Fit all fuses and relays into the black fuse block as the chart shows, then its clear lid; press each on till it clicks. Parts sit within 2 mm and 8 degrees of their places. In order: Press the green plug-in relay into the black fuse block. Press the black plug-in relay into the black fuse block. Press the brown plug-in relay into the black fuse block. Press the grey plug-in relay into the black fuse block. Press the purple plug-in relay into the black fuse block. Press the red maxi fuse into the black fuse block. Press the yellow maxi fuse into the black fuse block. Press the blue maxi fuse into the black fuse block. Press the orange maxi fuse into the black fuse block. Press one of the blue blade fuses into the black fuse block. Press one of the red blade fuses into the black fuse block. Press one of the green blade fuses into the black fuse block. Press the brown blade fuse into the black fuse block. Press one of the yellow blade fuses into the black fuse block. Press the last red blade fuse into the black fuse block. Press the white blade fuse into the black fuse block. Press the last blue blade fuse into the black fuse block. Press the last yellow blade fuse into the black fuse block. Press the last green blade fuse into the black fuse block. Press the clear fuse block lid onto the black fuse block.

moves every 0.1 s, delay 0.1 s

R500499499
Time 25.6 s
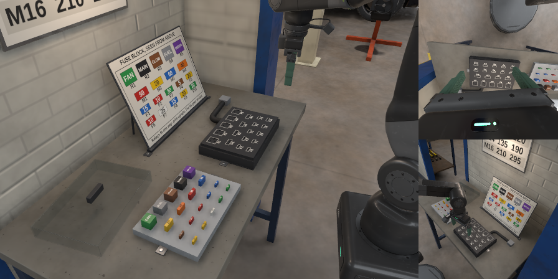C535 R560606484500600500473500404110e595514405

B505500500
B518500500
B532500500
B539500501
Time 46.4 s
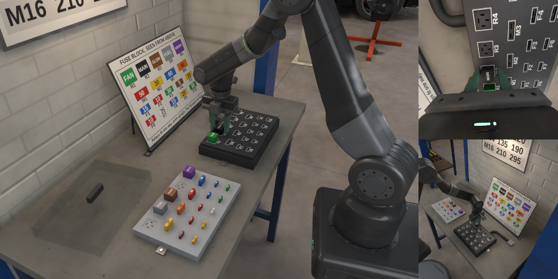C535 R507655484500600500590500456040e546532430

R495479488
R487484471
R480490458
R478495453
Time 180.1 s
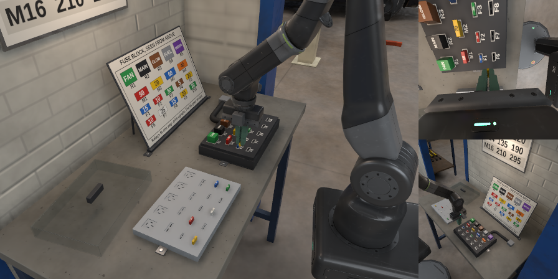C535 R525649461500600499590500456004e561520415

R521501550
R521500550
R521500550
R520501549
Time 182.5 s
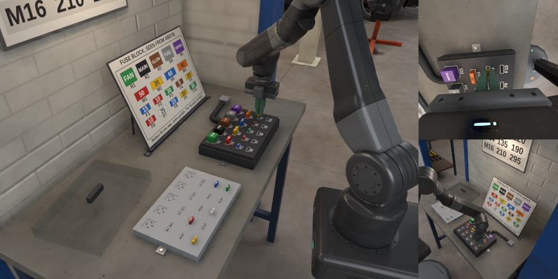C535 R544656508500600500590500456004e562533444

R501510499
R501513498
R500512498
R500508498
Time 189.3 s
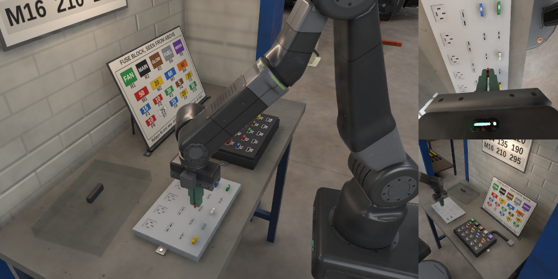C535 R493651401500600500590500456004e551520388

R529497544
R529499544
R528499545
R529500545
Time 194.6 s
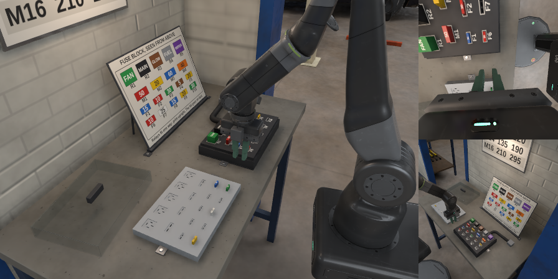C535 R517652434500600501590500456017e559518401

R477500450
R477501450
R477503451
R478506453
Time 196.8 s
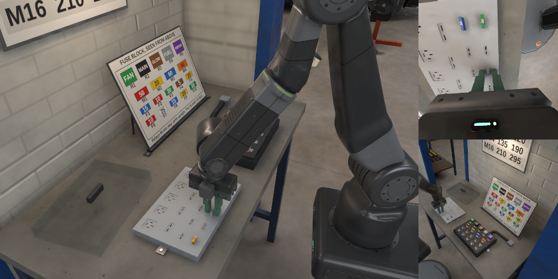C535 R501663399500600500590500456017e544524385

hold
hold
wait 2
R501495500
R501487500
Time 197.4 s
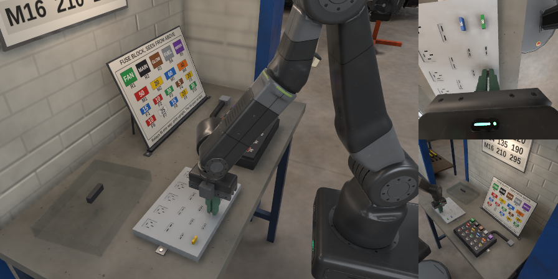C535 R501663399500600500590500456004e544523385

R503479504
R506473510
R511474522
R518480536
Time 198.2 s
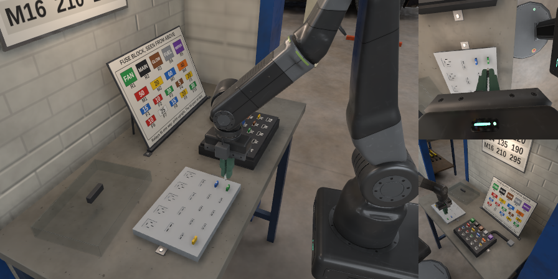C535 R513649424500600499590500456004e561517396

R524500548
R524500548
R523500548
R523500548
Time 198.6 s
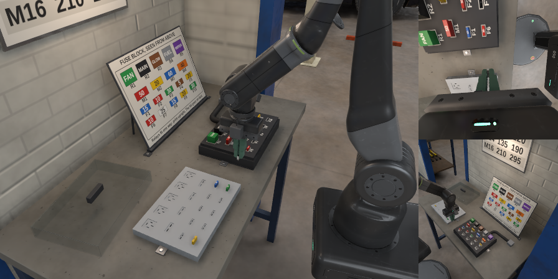C535 R523649445500600499590500456004e563517405

R523501547
R522502545
R520504540
R516506533
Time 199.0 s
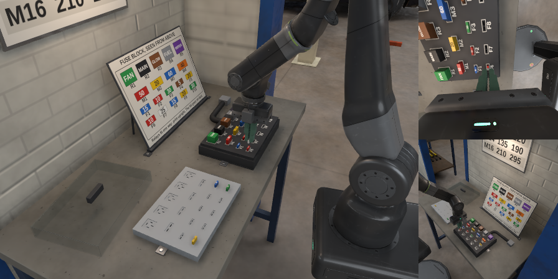C535 R532650464500600499590500456004e563519415

R511508523
R506511512
R503509504
R501504500
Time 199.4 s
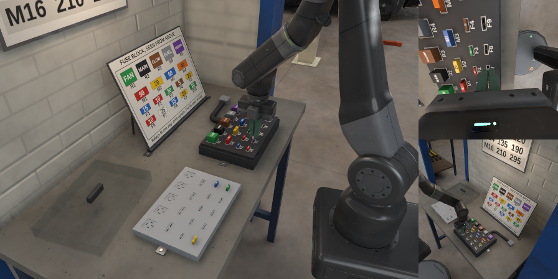C535 R535654471500600500590500456004e562522421

hold
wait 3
R500499498
hold
hold
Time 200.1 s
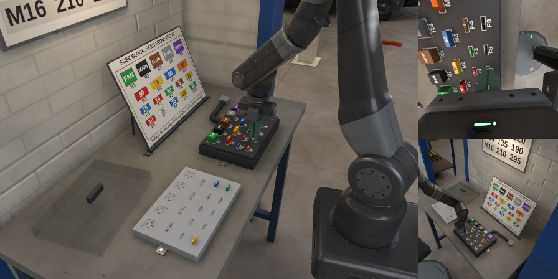C535 R535654471500600500590500456004e561522421

hold
R500502499
R500505499
R500507499
R500508499
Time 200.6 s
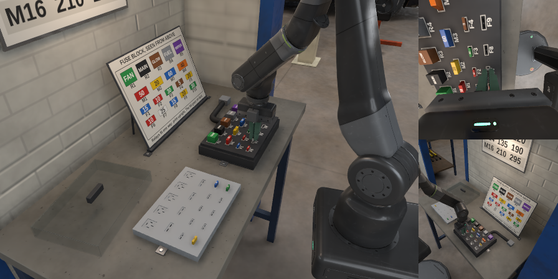C535 R535656471500600500590500456004e560522422

R500510499
R500513499
R500511499
hold
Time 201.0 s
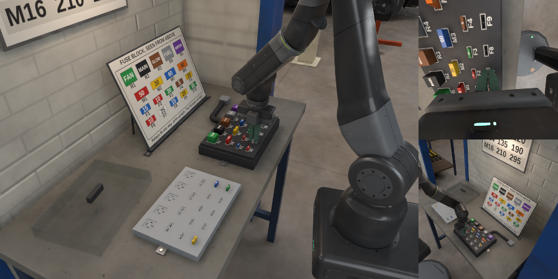C535 R535657471500600501590500456004e559523423

R500504499
R500499499
R500498499
hold
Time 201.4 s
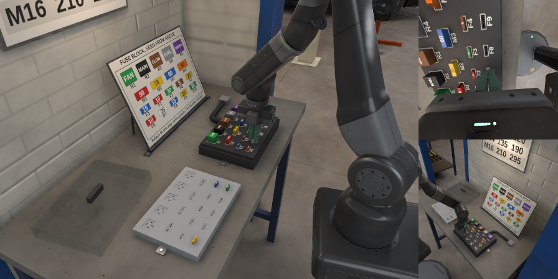C535 R535657471500600500590500456004e560523423

hold
R500498499500500500513
hold
hold
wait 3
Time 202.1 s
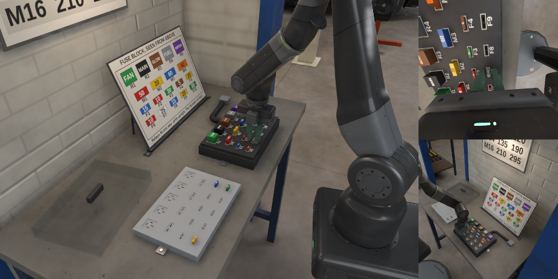C535 R535657471500600500590500456017e560523423

R499496496
R495489490
R487487479
R478491466
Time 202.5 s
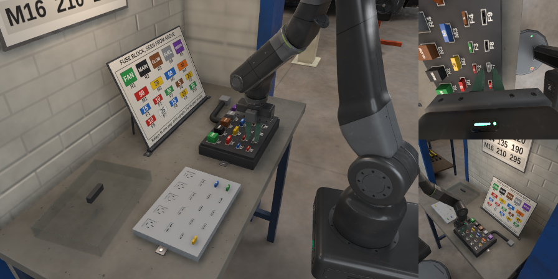C535 R530653465500600500590500456017e561521418

R472495458
R470498455
R469499454
R469500453
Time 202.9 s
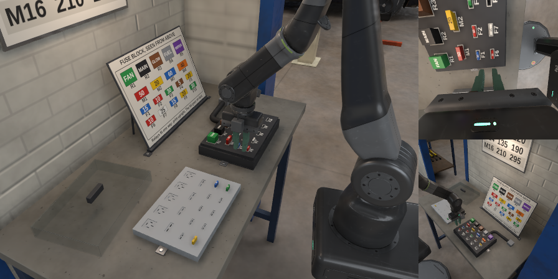C535 R517652445501600501590500456017e558519408

R470503454
R471507457
R476512464
R482518473499500501500
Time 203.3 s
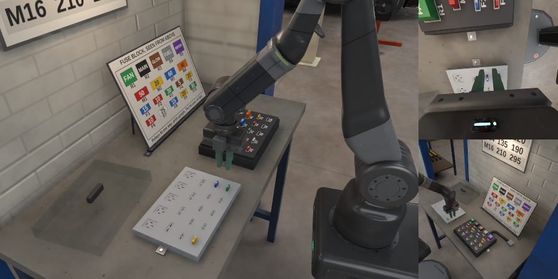C535 R507655429501600501590500456017e551521400

R489521484
R496519494
R500512499
R501505500
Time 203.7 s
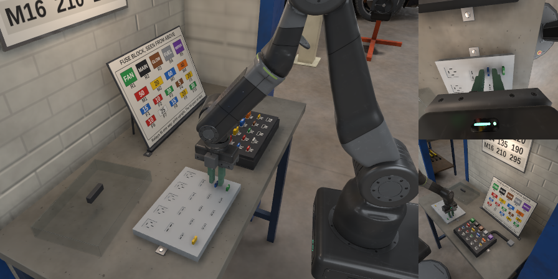C535 R504663425500600500590500456017e543525400

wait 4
R501499500
hold
hold
R501500500500500500483
hold
hold
hold
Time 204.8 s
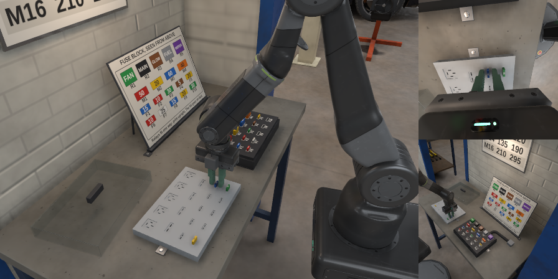C535 R504663425500600500590500456017e543525400

hold
hold
R501498500
R501491500
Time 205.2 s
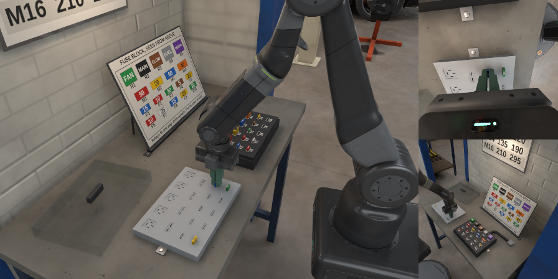C535 R504663425500600500590500456004e543525400

R502482500
R506475506
R510473514
R518477527
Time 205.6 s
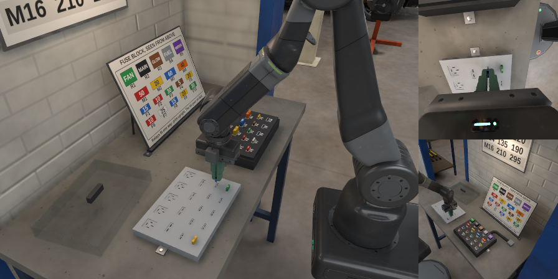C535 R506653428500600500590500456004e552520399

R525484537
R529492543
R530497544
R529500544
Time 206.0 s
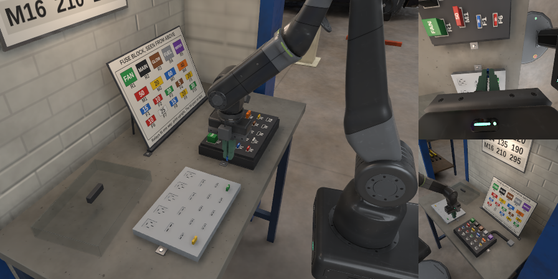C535 R516649444499600499590500456004e560518406

R529500544
R530500544
R530500544
R528501542
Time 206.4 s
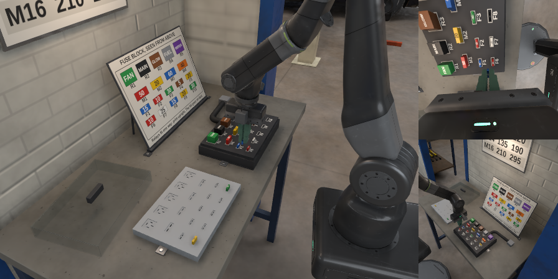C535 R528649463499600499590500456004e563520416

R526503539
R522505533
R518507526
R511509516
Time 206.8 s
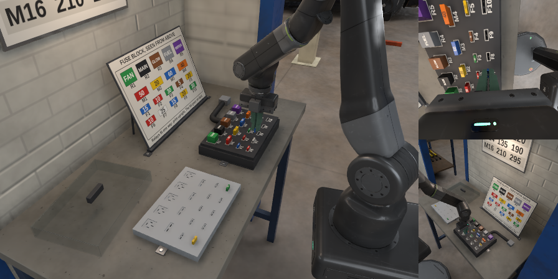C535 R539651480500600499590500456004e564522425

R505511507
R502507502
hold
hold
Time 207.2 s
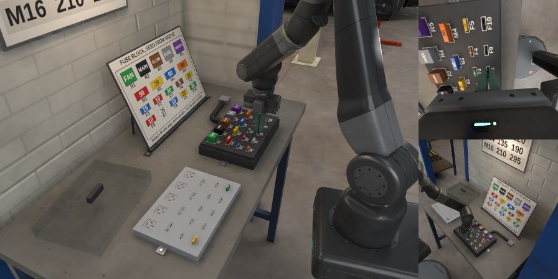C535 R541654482500600500590500456004e563524428

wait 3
R500500498
R499500498
hold
R500499499
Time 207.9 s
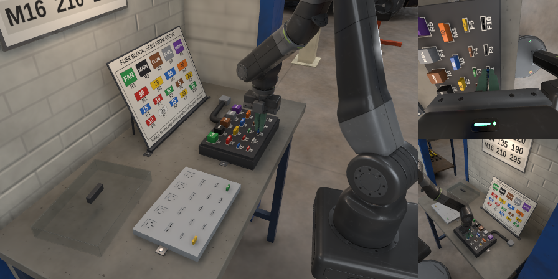C535 R540654482500600500590500456004e563524428

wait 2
R501501499
R501504499
R501507499
R501508499
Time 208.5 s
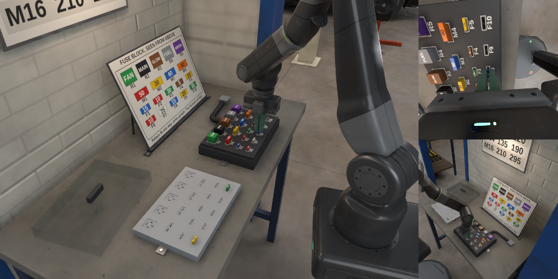C535 R540656482500600500590500456004e562524429

R500510499
R500513499
hold
hold
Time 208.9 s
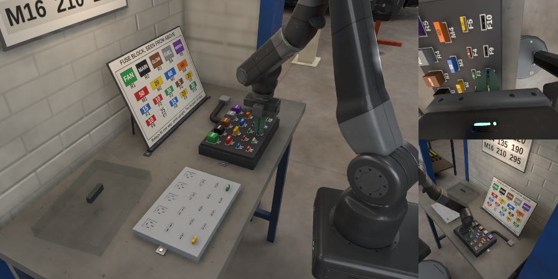C535 R541657482500600500590500456004e561525430

R500503499
R501499499
R501498499
hold
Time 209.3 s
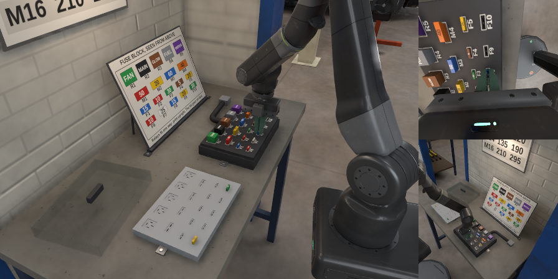C535 R541657482500600500590500456004e562525430

hold
R500497499501500500513
hold
R500498499500500500500
hold
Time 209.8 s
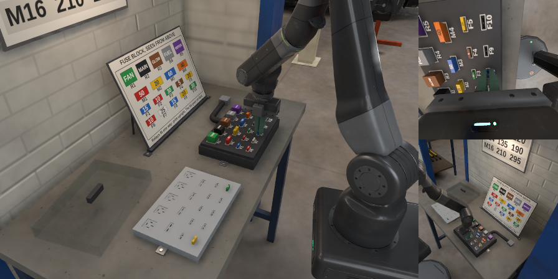C535 R540657482500600500590500456017e561525430

hold
R501499498
R499495496
R497489491
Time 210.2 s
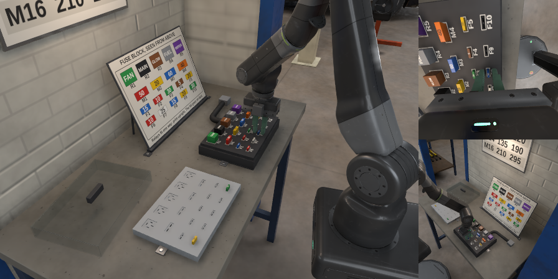C535 R540656482500600500590500456017e562524429

R492487480
R485491466
R480495457
R478498454
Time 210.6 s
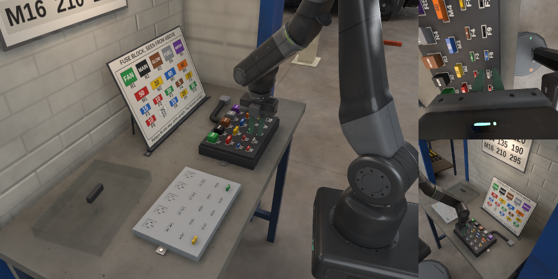C535 R534652469500600500590500456017e562521419

R478499453
R478499453
R478500453
R477500453
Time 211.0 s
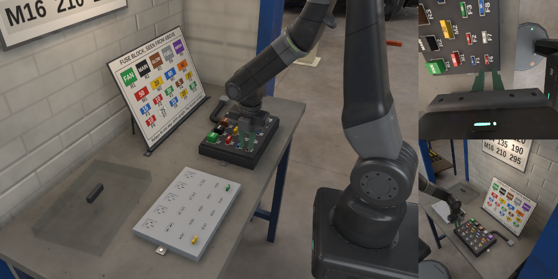C535 R525652449500600501590500456017e561518408

R477499453
R478500453
R478500453
R478500453
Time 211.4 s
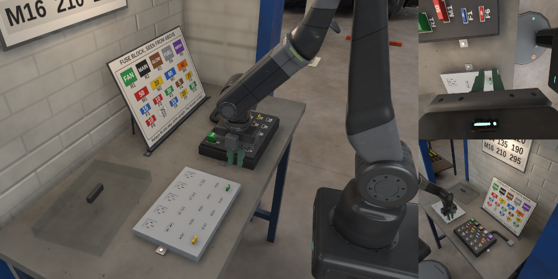C535 R515652428500600501590500456017e558518398

R478499453
R477499453
R477500453
R477500453
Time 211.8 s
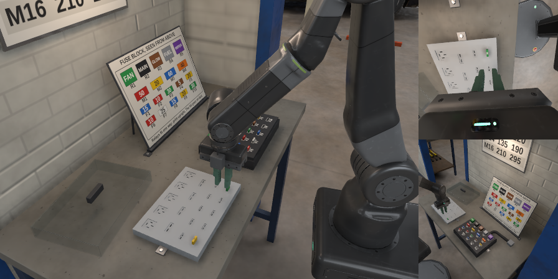C535 R505652408500600501590500456017e556518389

R478500453
R477501454
R478504456
R480508458
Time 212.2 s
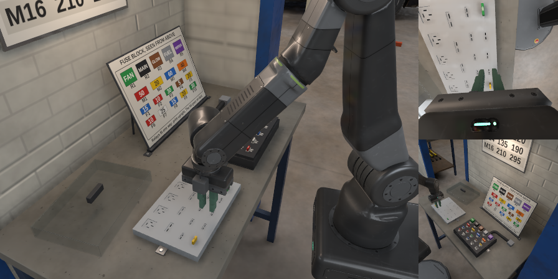C535 R495653388500600501590500456017e551521380

R483513465
R488518476
R494519487
R498517495
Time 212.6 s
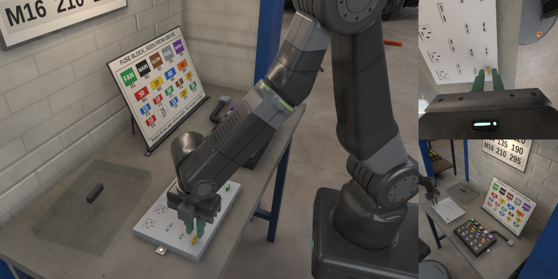C535 R490660376500600501590500456017e543525374

R500511500
hold
R501500501
hold
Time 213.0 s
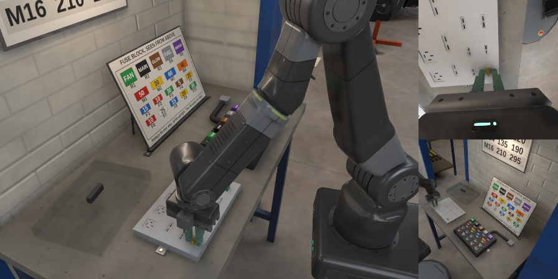C535 R489663376500600500590500456017e540527373

hold
hold
hold
R502499502
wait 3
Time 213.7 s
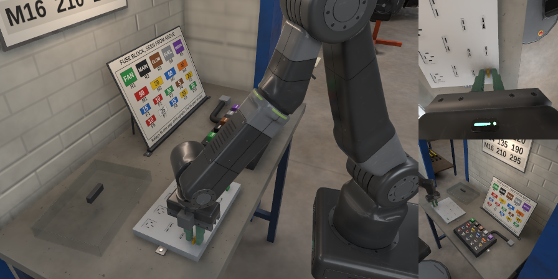C535 R490663377500600500590500456017e540527373

R501500500500500500483
hold
hold
hold
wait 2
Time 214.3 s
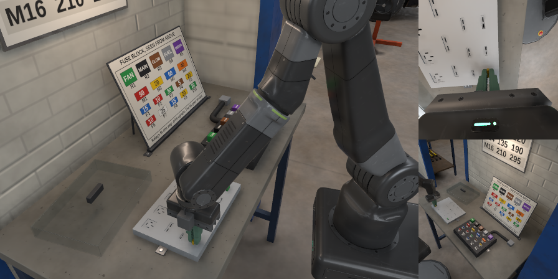C535 R490663376500600500590500456004e540527373

R501494501
R501486501
R503478504
R506473511
R512474523
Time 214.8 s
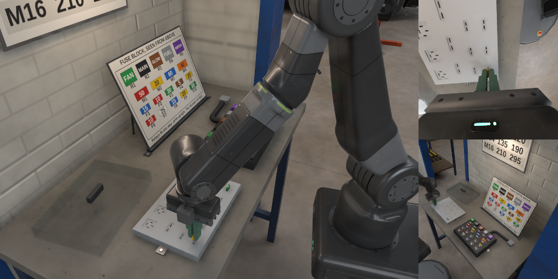C535 R490656378500600500590500456004e547523376

R519481537
R523489546
R524495549
R524498549
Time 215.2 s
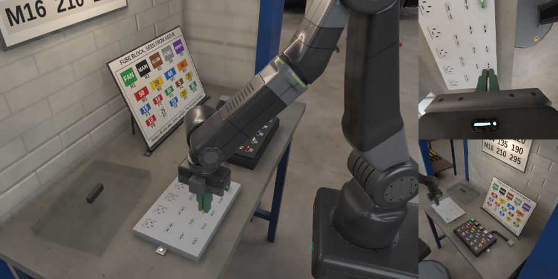C535 R498649394500600500590500456004e556518385

R524499549
R524500549
R525500549
R525500549
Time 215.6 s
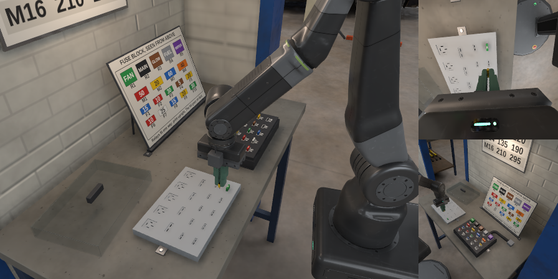C535 R508649416500600499590500456004e560517394

R524500549
R524500550
R524500550
R524500549
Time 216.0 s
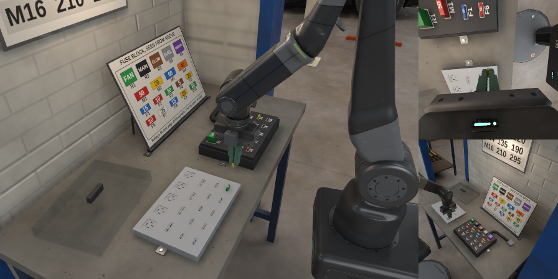C535 R519649437500600499590500456004e563517403

R524500549
R524500549
R525500549
R524500549
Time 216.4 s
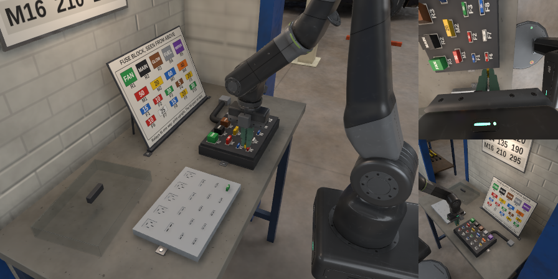C535 R529649458500600499590500456004e564518413

R524501549
R524501548
R523502546
R520503541
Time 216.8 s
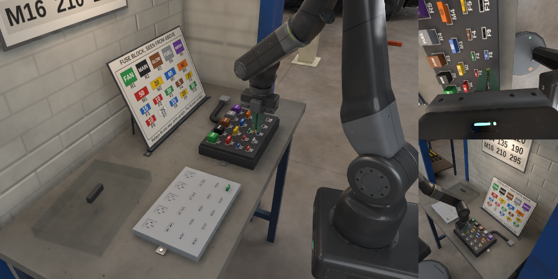C535 R540649480499600499590500456004e565522425

R516505534
R512508524
R507511513
R503509504
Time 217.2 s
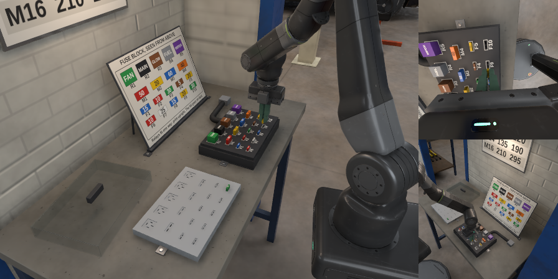C535 R546652493500600499590500456004e565526434

R500504500
R500500499
hold
hold
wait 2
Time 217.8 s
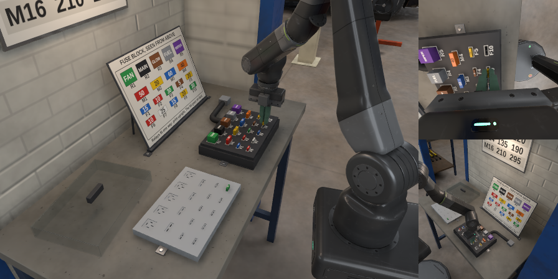C535 R546654494500600500590500456004e565526435

R500499497
hold
hold
hold
R500502499
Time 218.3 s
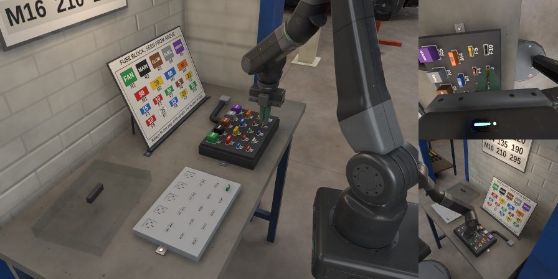C535 R546654493500600500590500456004e565526435

R500504499
R500506499
R500508499
R500510499
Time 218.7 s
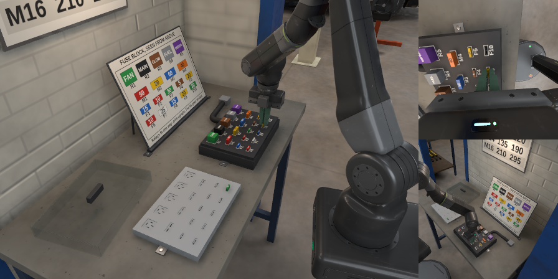C535 R546656493500600500590500456004e564527436

R500513499
hold
hold
R500503499
R500499498
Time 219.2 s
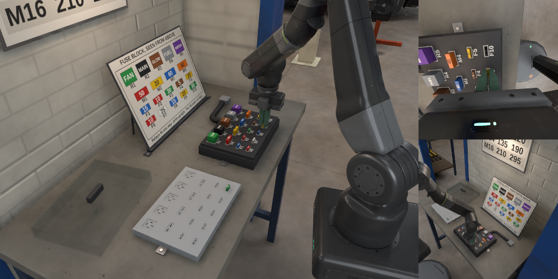C535 R546657493500600500590500456004e563528437

R500498498
hold
hold
R500497499500500500513
hold
